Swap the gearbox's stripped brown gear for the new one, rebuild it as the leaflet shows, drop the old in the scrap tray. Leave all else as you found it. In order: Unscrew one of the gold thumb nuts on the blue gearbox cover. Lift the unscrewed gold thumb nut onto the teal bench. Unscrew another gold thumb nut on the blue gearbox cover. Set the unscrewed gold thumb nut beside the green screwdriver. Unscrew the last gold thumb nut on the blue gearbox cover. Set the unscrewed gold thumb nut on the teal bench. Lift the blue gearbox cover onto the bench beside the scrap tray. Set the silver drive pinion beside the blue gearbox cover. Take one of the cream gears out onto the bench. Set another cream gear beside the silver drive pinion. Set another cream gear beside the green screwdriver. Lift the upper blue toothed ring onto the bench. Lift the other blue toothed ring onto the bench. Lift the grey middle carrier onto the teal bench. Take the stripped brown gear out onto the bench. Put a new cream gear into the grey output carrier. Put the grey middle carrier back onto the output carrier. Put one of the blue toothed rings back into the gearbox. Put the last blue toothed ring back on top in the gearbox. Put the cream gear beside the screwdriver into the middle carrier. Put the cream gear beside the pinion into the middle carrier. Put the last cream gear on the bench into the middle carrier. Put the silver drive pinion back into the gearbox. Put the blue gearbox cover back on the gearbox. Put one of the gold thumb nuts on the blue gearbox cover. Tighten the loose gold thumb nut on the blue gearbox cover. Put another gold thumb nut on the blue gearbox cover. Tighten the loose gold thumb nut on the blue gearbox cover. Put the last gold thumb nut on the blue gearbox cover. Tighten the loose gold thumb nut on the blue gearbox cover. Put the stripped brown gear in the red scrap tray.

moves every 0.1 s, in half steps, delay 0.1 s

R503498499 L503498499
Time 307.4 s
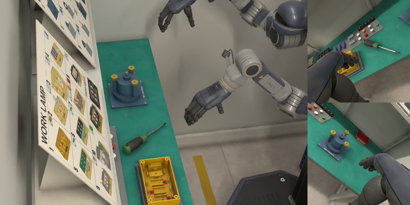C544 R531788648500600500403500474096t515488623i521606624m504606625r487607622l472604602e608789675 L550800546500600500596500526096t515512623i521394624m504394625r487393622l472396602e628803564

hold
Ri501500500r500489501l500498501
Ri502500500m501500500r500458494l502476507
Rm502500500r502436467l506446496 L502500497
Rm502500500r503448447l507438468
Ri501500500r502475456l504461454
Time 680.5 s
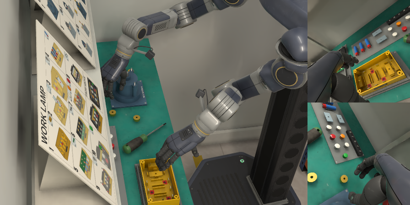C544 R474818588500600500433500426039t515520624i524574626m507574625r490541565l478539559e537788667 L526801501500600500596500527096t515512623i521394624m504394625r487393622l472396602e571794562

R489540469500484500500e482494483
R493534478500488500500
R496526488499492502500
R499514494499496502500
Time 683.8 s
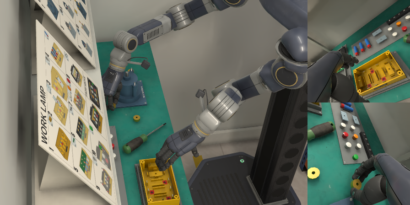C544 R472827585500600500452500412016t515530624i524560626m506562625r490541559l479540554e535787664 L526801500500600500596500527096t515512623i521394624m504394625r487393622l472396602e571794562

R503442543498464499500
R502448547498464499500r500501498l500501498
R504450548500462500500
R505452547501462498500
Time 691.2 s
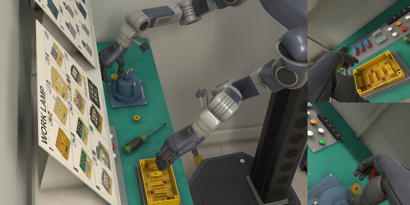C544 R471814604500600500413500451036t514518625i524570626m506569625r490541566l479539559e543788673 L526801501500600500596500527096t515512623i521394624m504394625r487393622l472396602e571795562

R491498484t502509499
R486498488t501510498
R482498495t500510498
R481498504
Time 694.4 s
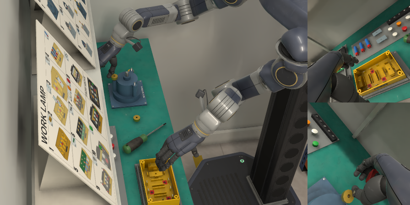C544 R465814606500600500413500452020t514534622i524570626m506569625r490541566l479539559e540787672 L526801500500600500596500527096t515512623i521394624m504394625r487393622l472396602e571794562

R521500504t500487502
R523500498t502489502
R520498492t504494501e502500504
R515500488t504498501
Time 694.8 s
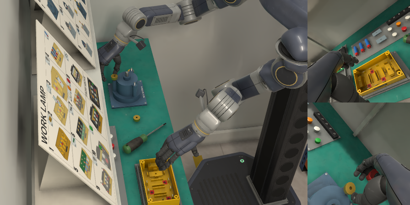C544 R468814607500600500413500451034t510520625i524570626m506569625r490541566l479539559e543788673 L526801501500600500596500527096t515512623i521394624m504394625r487393622l472396602e571794562

R510498485t503503500
R508500484t502506500
R512498496t503508499
R514498514t503509499
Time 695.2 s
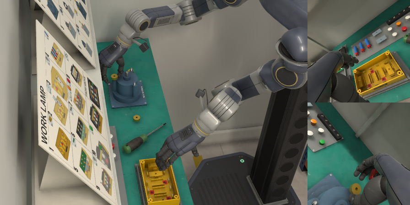C544 R471815605500600500413500451037t513518625i524570626m506569625r490541566l479539559e543788673 L526801501500600500596500527096t515512623i521394624m504394625r487393622l472396602e571795562

R511498517t502507499
Rt500503499
Rt499499500
hold
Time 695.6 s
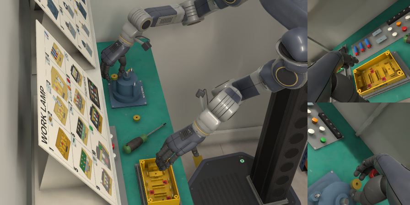C544 R472815607500600500413500451028t516526624i524570626m506569625r490541566l479539559e545789674 L526801501500600500596500527096t515512623i521394624m504394625r487393622l472396602e571795562

Rm500501500
R495498504
R484498509
R487498501
R498500484
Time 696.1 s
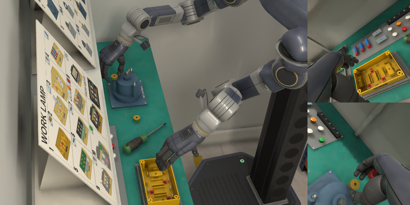C544 R471814608500600500413500451030t515524625i524570626m506570625r490541566l479539559e545789674 L526801501500600500596500527096t515512623i521394624m504394625r487393622l472396602e571795562

R506500477
R508498477
R504498476t505505500
R498500477t505507499
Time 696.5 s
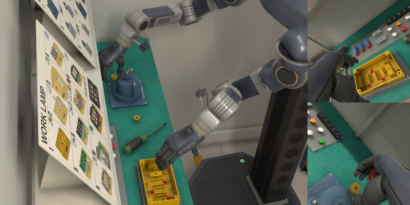C544 R471814605500600500413500451036t511519625i524570626m506570625r490541566l479539559e543789673 L526801501500600500596500527096t515512623i521394624m504394625r487393622l472396602e571795562

R492498480t505509499
R487498487t503511498
R483498496t501510498
R483498503t499508499
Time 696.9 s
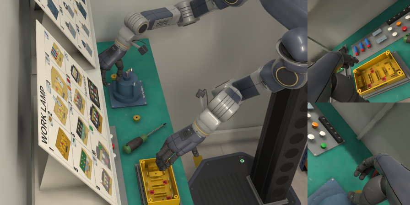C544 R469815601500600500413500451032t518523625i524570626m506570625r490541566l479539559e540788671 L526801500500600500596500527096t515512623i521394624m504394625r487393622l472396602e571795562

R484498509t497503500
R488498514t495501500
R491500518t494498500
R494500520t493496500
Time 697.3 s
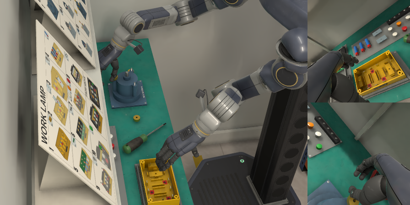C544 R466814602500600500413500451023t520531623i524570626m506570625r490541566l479539559e538787670 L526801500500600500596500527096t515512623i521394624m504394625r487393622l472396602e571795562

R500500522t492493501e506494513
R506502523t493491502
R514502519t495488502
R519502511t497487502
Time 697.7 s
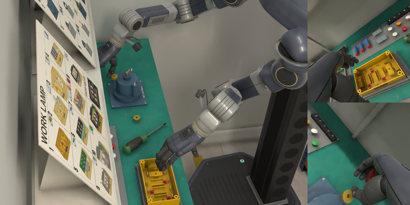C544 R465814605500600500412500452021t515534622i524570626m506570625r490541566l479539559e540786673 L526801500500600500596500527096t515512623i521394624m504394625r487393622l472396602e571795562

R522500503t500488502
R522500496t502491501
R518498491t503496501
R516500487t504499500
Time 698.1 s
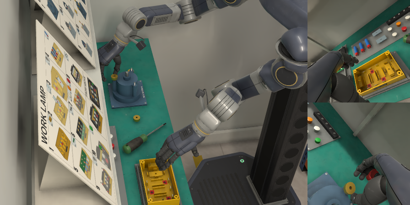C544 R468815607500600500413500451035t510519625i524570626m506570625r490541566l479539559e543788674 L526801501500600500596500527096t515512623i521394624m504394625r487393622l472396602e571795562

R513500484t503504500
R509498482t503506499
R503498481t504507499
R498498482t503508499
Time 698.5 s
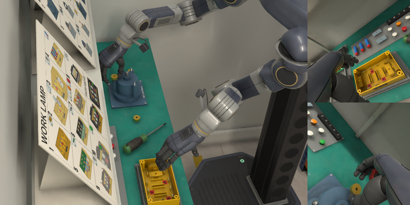C544 R471815604500600500413500451037t514518625i524570626m506570625r490541566l479539559e543789672 L526801501500600500596500527096t515512623i521394624m504394625r487393622l472396602e571795562

R491498484t502508499
R486498488t501509499
R483498496t499507499
R483498503
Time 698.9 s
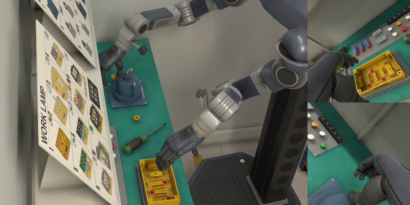C544 R470815601500600500413500451032t518523624i524570626m506570625r490541566l479539559e540788671 L526801501500600500596500527096t515512623i521394624m504394625r487393622l472396602e571795562

R485498512t496504499
R487500516t495500500
R489500519t494498500
R494500523t493495501
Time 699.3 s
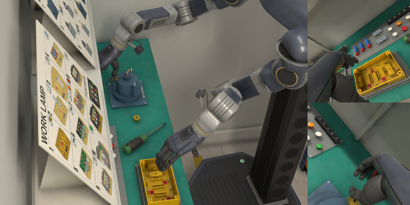C544 R466815601500600500413500451024t520530623i524570626m506570625r490541566l479539559e538787670 L526801500500600500596500527096t515512623i521394624m504394625r487393622l472396602e571795562

R502502523t493493501
R507502522t493490502
R514502519t495488502
R518502512t497487502
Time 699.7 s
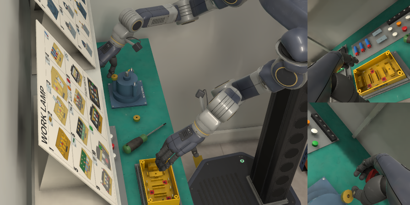C544 R465814606500600500412500452022t513533623i524570626m506570625r490541566l479539559e540787672 L526801500500600500596500527096t515512623i521394624m504394625r487393622l472396602e571795562

R522500503t500488502e512502508
R521498497t502493501
R517498492t504496501
R516500487t504501500
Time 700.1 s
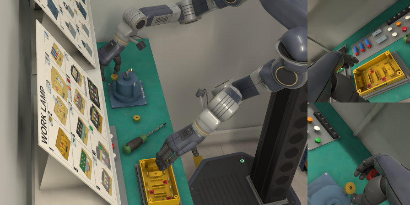C544 R468815608500600500413500451036t510519625i524570626m506570625r490541566l479539559e543788674 L526801501500600500596500527096t515512623i521394624m504394625r487393622l472396602e571794562

R513500484t503505500
R509500482t503507499
R503498481t503508499
R499498480t503508499
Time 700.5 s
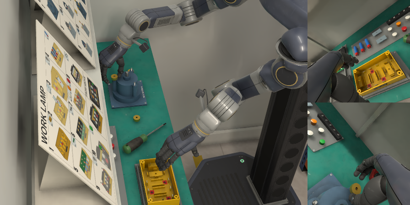C544 R471815605500600500413500451036t514519625i524570626m506570625r490541566l479539559e543789672 L526801501500600500596500527096t515512623i521394624m504394625r487393622l472396602e571794562

R491498484t502509499
R485498490t501510499
R483498496t499507499
R483498503
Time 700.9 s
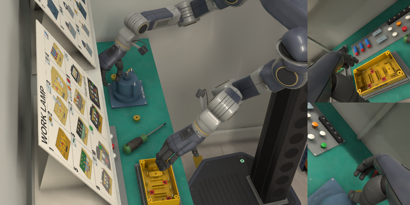C544 R469815601500600500413500451030t518524625i524570626m506570625r490541566l479539559e540788670 L526801500500600500596500527096t515512623i521394624m504394625r487393622l472396602e571794562

R483498511t497504499
R484498516t496502499
R489498519t494500499
R493500522t493497500
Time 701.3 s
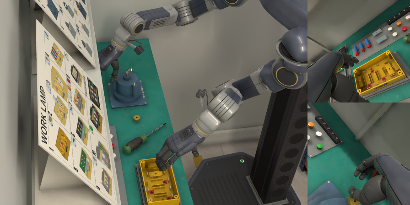C544 R466815602500600500413500451024t520531623i524570626m506570625r490541566l479539559e539787670 L526801500500600500596500527096t515512623i521394624m504394625r487393622l472396602e571794562

R499500523t492493501
R505500525t492490501
R513502521t494488502e513500513
R518502512t497487502
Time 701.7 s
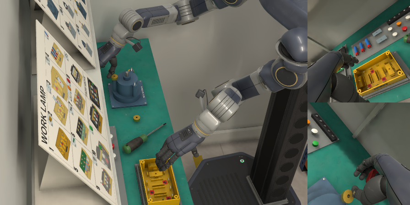C544 R465814606500600500412500452022t514533622i524570626m506570625r490541566l479539559e540787672 L526801500500600500596500527096t515512623i521394624m504394625r487393622l472396602e571794562

R521500504t500488502
R521500497t502493501
R525498495t503496501
R529498496t504500501
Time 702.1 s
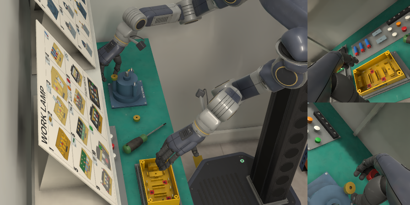C544 R468815608500600500413500451034t510521624i524570626m506570625r490541566l479539559e543788674 L526801501500600500596500527096t515512623i521394624m504394625r487393622l472396602e571795562

R523498498t503504500
Rt502506500
R504500498
Rt501503500
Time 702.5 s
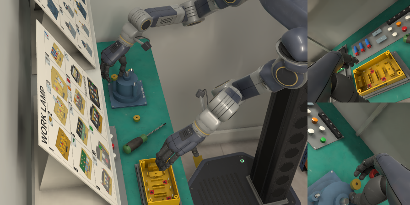C544 R472815607500600500413500452033t514522625i524570626m506570625r490541566l479539559e546790674 L526801501500600500596500527096t515512623i521394624m504394625r487393622l472396602e571794562

hold
hold
R491498506
R484498509
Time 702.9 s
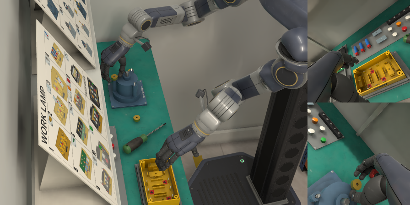C544 R472815607500600500413500451030t515524625i524570626m506570625r490541566l479539559e546790673 L526801501500600500596500527096t515512623i521394624m504394625r487393622l472396602e571794562

R489498498
R499498483
R506498477t501502499
R507498476t503504499
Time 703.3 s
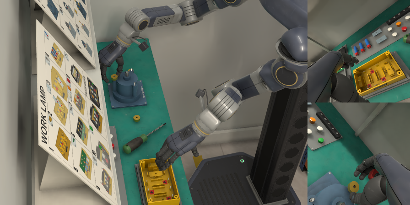C544 R470815606500600500413500452034t512520625i524570626m506570625r490541566l479539559e544789673 L526801501500600500596500527096t515512623i521394624m504394625r487393622l472396602e571794562

R504498476t504506499
R497498479t505508499
R489498483t504509499
R485498490t502510499
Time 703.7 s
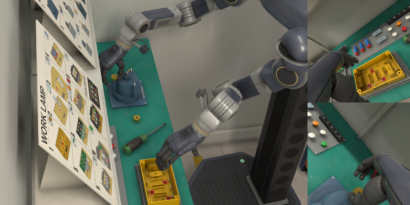C544 R470815602500600500413500451035t516520625i524570626m506570625r490541566l479539559e542789671 L526801501500600500596500527096t515512623i521394624m504394625r487393622l472396602e571794562

R483498496t500510499
R483498503t498507499
R486498510t496503499
R487500516t495500499e496490509
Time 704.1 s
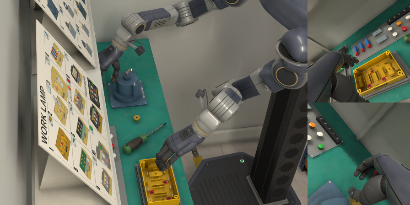C544 R467815601500600500413500451025t520529624i524570626m506570625r490541566l479539559e539788670 L526801500500600500596500527096t515512623i521394624m504394625r487393622l472396602e571794562

R491500521t494498500
R496500521t493496501
R502500523t493493502
R507500522t494490502
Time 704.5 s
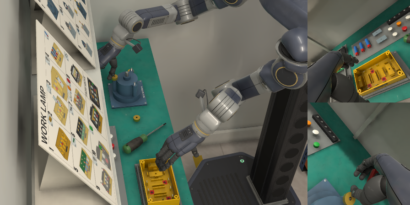C544 R465815604500600500413500451021t516534622i524570626m506570625r490541566l479539559e539786671 L526801500500600500596500527096t515512623i521394624m504394625r487393622l472396602e571794562

R515502517t496488502
R519502511t498487502
R523500501t500488502
R522500496t502492501
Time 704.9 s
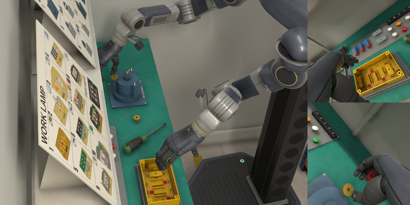C544 R467815608500600500413500452032t510523624i524570626m506570625r490541566l479539559e542787673 L526801501500600500596500527096t515512623i521394624m504394625r487393622l472396602e571794562

R518498491t503496500
R514498486t504500500
R511498483t503505500
R510500485t503507500
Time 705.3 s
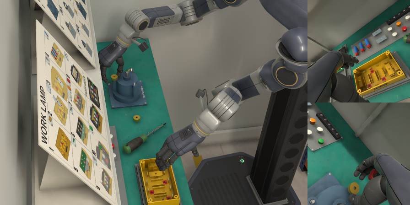C544 R470815606500600500413500452038t512517625i524570626m506570625r490541566l479539559e544789673 L526801501500600500596500527096t515512623i521394624m504394625r487393622l472396602e571794562

R512500501t503508499
R513498516t502508499
R510498514t501506499
Rt500502500
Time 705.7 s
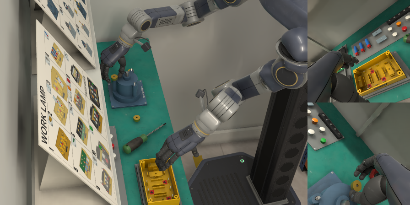C544 R472815607500600500413500452030t516525624i524570626m506570625r490541566l479539559e545790673 L526801501500600500596500527096t515512623i521394624m504394625r487393622l472396602e571794562

Rt499499500
Rt499498500
hold
R502498501500496500500
R502498501500486500500
R503500499500452500500
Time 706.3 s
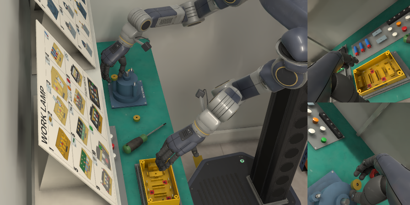C544 R472815607500600500413500450030t515525624i524570626m506570625r490541566l479539559e546790673 L526801501500600500596500527096t515512623i521394624m504394625r487393622l472396602e571794562

R503500499500416500500
R502498501500398500500
R502496501498394499500
R503496499498392499500
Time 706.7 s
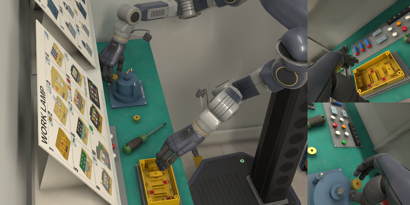C544 R473815607500600501442501418030t515525624i524570626m506570625r490541566l479539559e541783677 L526801501500600500596500527096t515512623i521394624m504394625r487393622l472396602e571794562

R501496498497396501500
R502496497497432501500e449464476
R502496497499474502500
R504498501
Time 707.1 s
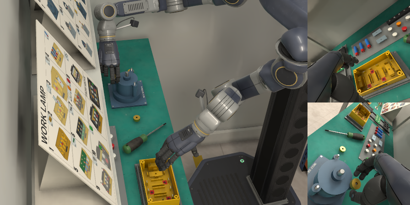C544 R472815607500600500517500402030t515525624i524570626m506570625r490541566l479539559e528774673 L526801501500600500596500527096t515512623i521394624m504394625r487393622l472396602e571795562

hold
hold
hold
R501500498
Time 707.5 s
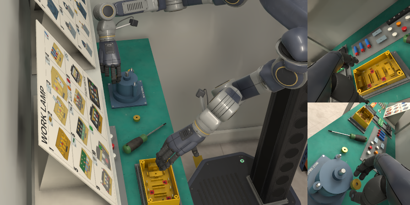C544 R473815607500600500519500402030t515525624i524570626m506570625r490541566l479539559e528774673 L526801501500600500596500527096t515512623i521394624m504394625r487393622l472396602e571795562

R501500498
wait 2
Rt500504500i500494499m500496500
R503500499500502500500i500494499
R503500499500506500500t500504500i500495500m500496500
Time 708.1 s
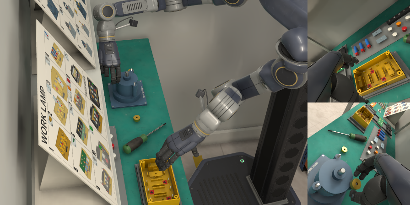C544 R472815607500600500519500402029t515525624i524569625m506569625r490541566l479539559e528774673 L526801501500600500596500527096t515512623i521394624m504394625r487393622l472396602e571795562

R503498499500514500500t500504500i500497500m500496500
R504498498500544500500t500504499i500499500m500499500
R502498497500578500500t502521493i499491497m500491496r500500498l500501498
R504498498500596500500t505536483i498484493m499485492r500500497l501500497e560536525
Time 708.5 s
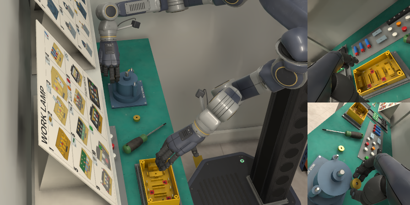C544 R472815607500600500503500400020t514529624i524564625m506564625r490541566l479539559e531776675 L526801501500600500596500527096t515512623i521394624m504394625r487393622l472396602e571795562

R505498496500602500500t506536482i497483493m499485492
R503496495500604500500t507535484i497482493m499486494r500500497l501501498
R502496494502602501500t508532486i497483494r500500497l500500498
R502496494502604501500t508530487i498484495m500487495l500500498
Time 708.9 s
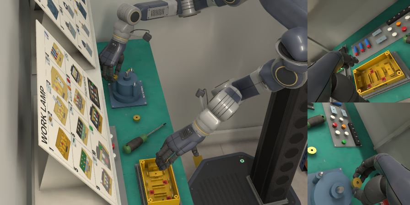C544 R473816607501600500434501425014t511533623i523562624m505561623r490541562l479539556e543784678 L526801501500600500596500527096t515512623i521394624m504394625r487393622l472396602e571795562

R501496496501608503500t508527489i498487496m501490496r500500497l500500498
R501498496501610503500t508522492i498490497m501493497l500501498e473526436
R501498496502610501500t507516495i498493498m501495498r500501497l500501498
R501498496502610501500t507511497i499495498m500497499l500501498
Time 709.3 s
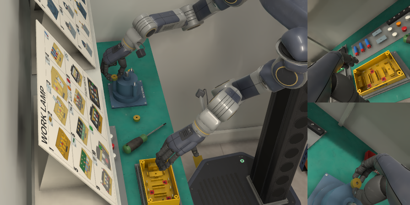C544 R473816607500600500400500495015t512532623i524562625m506561624r490541559l479540554e543792668 L526801501500600500596500527096t515512623i521394624m504394625r487393622l472396602e571795562

R499498497502610501500t507508498i499497499m500498500r500501498e438490416
R499496497502580501500t507507498m500499499l500501499
R501496496503534499500t508510498m500497499r499501499l500501499
Rt509515496i499495498m499495498
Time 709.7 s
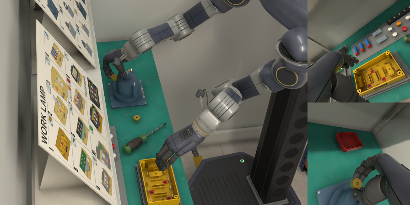C544 R473815607500600499422500563017t511530624i523562625m506563625r490542557l478541552e533792652 L526801500500600500596500527096t515512623i521394624m504394625r487393622l472396602e571794562

Rt504519494i499492497m499491496r499501499
Rt502514496i499494498m500492497
R502498501500502500500t501506499i500498500m500497499
Rt500499500i500501500m500501500r500499500
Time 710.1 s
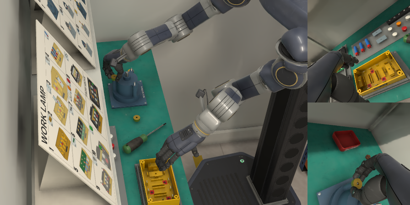C544 R472815607500600500424500565016t516532624i523562624m506564624r490543556l478542551e532791651 L526801500500600500596500527096t515512623i521394624m504394625r487393622l472396602e571795562

R500490500t500498500i500502500m500502500
R500478500t500497500i500503500m500503500
R503476499500496500500t500496500i500504500m500504500
R506480499500494500500i500504500r500500502l500499501
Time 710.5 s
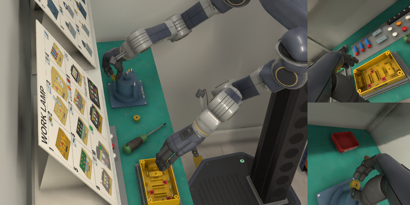C544 R472812607500600500424500566022t516528624i523564625m506566625r490542556l478542551e531791651 L526801500500600500596500527096t515512623i521394624m504394625r487393622l472396602e571795562

R506484494500486500500t500497500i500504500r500499504
R512484486500474500500t499498500m500501500r500499503l501498505
R516488479500466500500r500499506l501499504
R517496478500462500500i500501500l501498504
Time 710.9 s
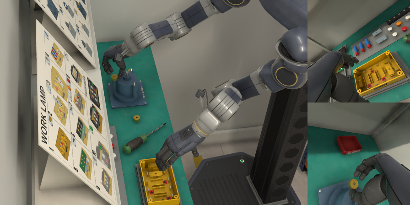C544 R474809605500600500416500554029t515525624i524569625m506569625r490541560l478540554e531790652 L526801500500600500596500527096t515512623i521394624m504394625r487393622l472396602e571795562

R518504476500462500500t500499500r500500504l501498503e511502519
R519508474500464500500l501499503
R519508474500464500500r500500502
R520512473500462500500r500500502
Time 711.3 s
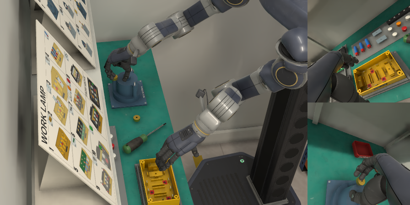C544 R477810600500600501404500528030t515524624i524569625m506569625r490540564l479538558e533791656 L526801501500600500596500527096t515512623i521394624m504394625r487393622l472396602e571795562

R520512473499462502500l500501501
R520514473500464500500
R520514473500464500500e513502516
R519514474498462499500e512500518
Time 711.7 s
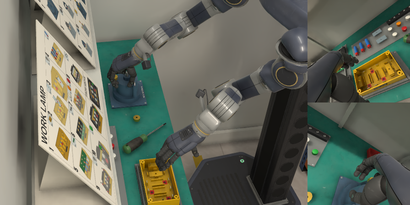C544 R481813594500600501400500504030t515524624i524569625m506569625r490540566l479539559e538793659 L526801501500600500596500527096t515512623i521394624m504394625r487393622l472396602e571795562

R520514473498462499500e513502516
R520514473500464500500e511502512
R520514473499464502500e508500513
R520514473499462502500
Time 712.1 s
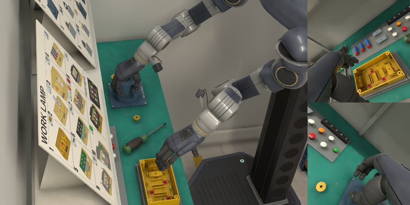C544 R485817588500600501404500472030t515524624i524569625m506569625r490540566l479539559e540793662 L526801501500600500596500527096t515512623i521394624m504394625r487393622l472396602e571794562

R519514474500462500500
R519516474498464499500
R519518474498464499500
R519518474500464500500
